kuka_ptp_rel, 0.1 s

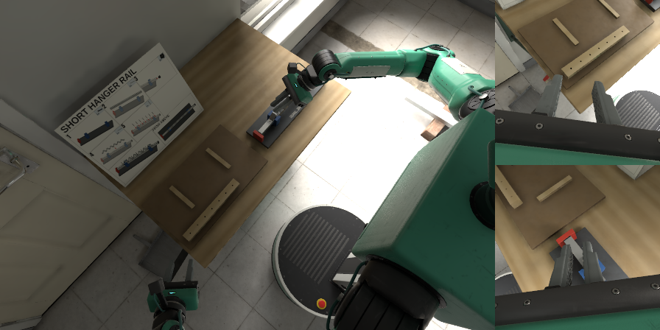R joints 33 50 -46 116 -111 53 -14, 556 -150 150, 36 63 -69, 87 -49 0, 14. L joints -21 46 32 122 -93 77 -41, 440 424 198, 49 -54 -68, -74 -67 0, 40. Torso joints 723. Base. Camera 297 324 1006, 22 -27 -94, -77 -63 0

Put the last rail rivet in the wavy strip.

R: PTP_REL {A1 -0.67, A2 3.37, A3 1.43, A4 1.96, A5 3.78, A6 -0.13, A7 -2.18}
R: GRIP(49.8)
